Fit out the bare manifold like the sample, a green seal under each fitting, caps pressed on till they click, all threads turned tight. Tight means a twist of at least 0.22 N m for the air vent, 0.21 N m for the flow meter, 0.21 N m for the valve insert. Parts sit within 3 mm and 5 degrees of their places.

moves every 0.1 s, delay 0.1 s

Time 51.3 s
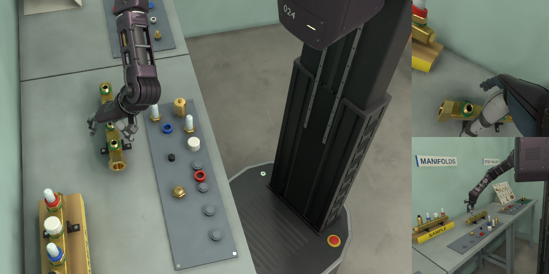C553 R443750437500600500403500523081t513490603i520589605m505589605r491534555l482533550e462672490

R505497497500489501500t500515501i500487500m500488500e496489502
R511497494498482503500t500512500i500490500m500488500e497491504
R517499490497476507500t500511500i500489500m500488500e499497507
R525502486495471513500t500503500i500498500m500498500
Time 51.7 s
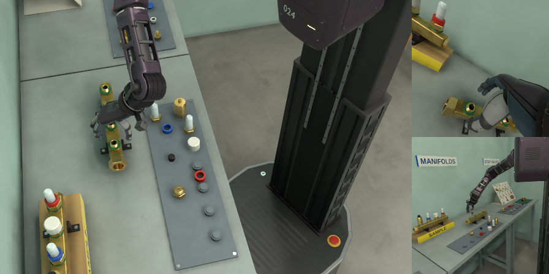C553 R446750434495600498400495498052t513507605i520572606m505571605r491534555l482533550e461669491

R532505483492468518500t501513499i500493499m500495499r500500499l501500499
R536507480491468519500t500502500i500499500m500498500r500500501l501500500
R538509478492469517500t500512499i500493500m500492499r500500499l500500499e512525502
R540512475498468511500t499499500i500498500m500498500r500500501l500500501e512523501
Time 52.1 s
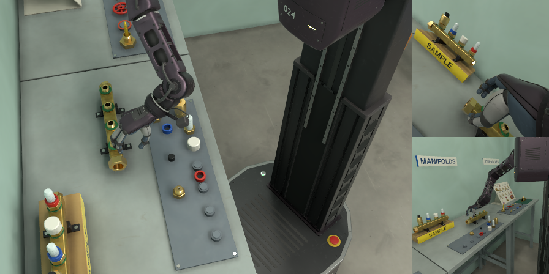C553 R458752427477596483412472461041t513514604i520567605m505568605r491534555l482533550e463675492

R538512474504469503500t500510498i500494499m500496499r500500499l500500499
R536513474512471495500t500496500i500501500m500501500r500500501l500500501
R534513474517473489500
R529512476517477489500m500502501e493484465
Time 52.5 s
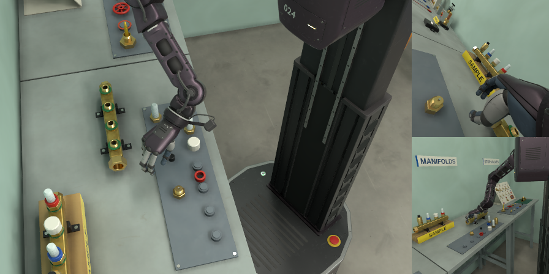C553 R476759416488598486441481422036t513516604i520564605m505565605r491534555l482533550e465679486

R525511480514481490500
R519509485510486493500
R513507490505491496500
R508505495502495499500
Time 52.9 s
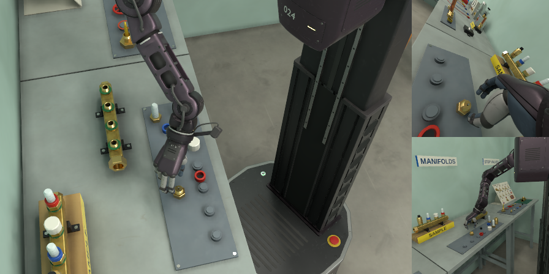C553 R484762410499600499457499410039t513514604i520565605m505566605r491534556l482533551e465675475

R504504498501498500500
hold
hold
hold
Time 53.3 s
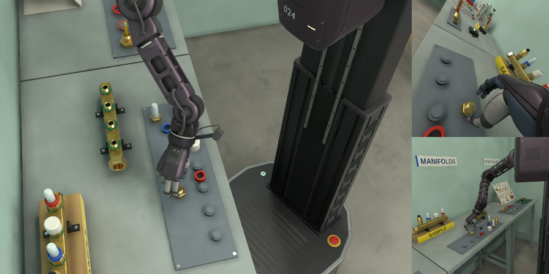C553 R485764409500600500460500408039t513514604i520565605m505566605r491534556l482533551e466676473

R502504500
R503508500
R502514500
R501517500
R501516500
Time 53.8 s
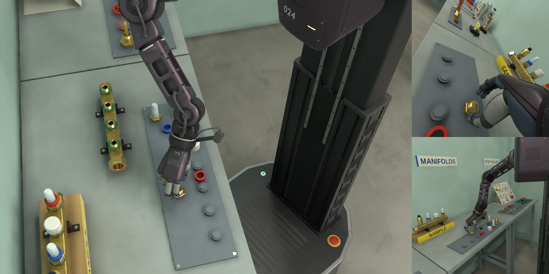C553 R485768409500600500460500408039t513514604i520565605m505566605r491534556l482533551e468680473

R502511500500499500500
R501507500e502502497
hold
R500501499
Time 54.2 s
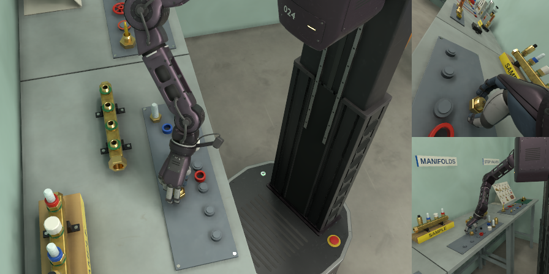C553 R486773409500600500461500408039t513514604i520565605m505566605r491534556l482533551e469682472

hold
hold
hold
Rt500505500i500495500m500495500
hold
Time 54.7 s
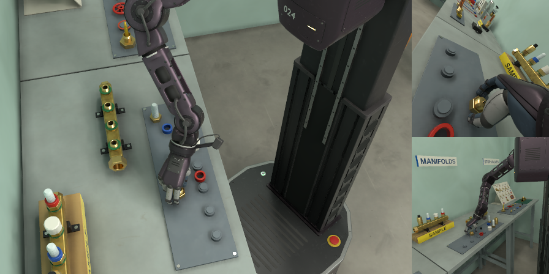C553 R485773409500600500461500408039t513514604i520565605m505566605r491534556l482533551e469682471

Rt500505500i500495500m500495500
Rt500504500i500495500m500495500
Rt500503500i500495500m500495500
Rt500503500i500497500m500495500
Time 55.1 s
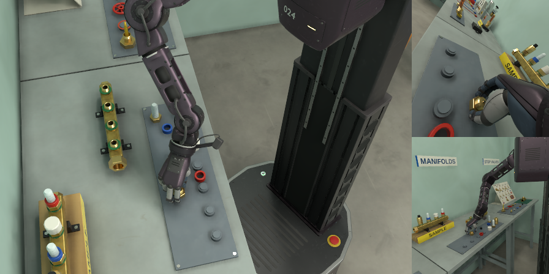C553 R485773409500600500461500408027t513519604i520559605m505559606r491534556l482533551e469682471

Rm500498499
Rt501510498i499496499m500496498r500500498l501500498
Rt501517495i499493498m500494497
Rt501518495i499492498m500492497r500500497l501500498
